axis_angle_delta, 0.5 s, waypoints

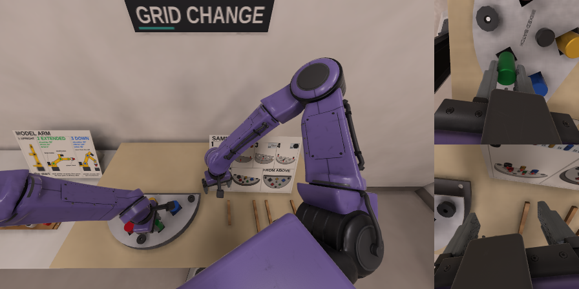R 375 -174 114, 0 0 -100, -20 -98 0, 94. L 359 106 101, 0 0 -100, 92 -39 0, 29. Base. Camera 120 -37 733, 58 -31 -75, -47 -88 0

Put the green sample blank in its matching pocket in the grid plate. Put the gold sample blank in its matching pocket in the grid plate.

right position: 0.0 0.0 0.0
left position: 0.1 0.0 -3.5; rotation: -0.08 -0.04 1.00 0.5; gripper: 0.0
base: 0.0 0.0 0.0
